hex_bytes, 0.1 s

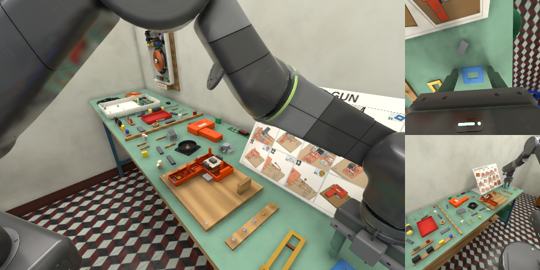R 260 385 182, 0 100 1, 49 0 -87, 66. Base. Camera 402, -3 47 88, 100 5 0

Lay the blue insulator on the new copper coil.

7FD7F880F800800800670800800800
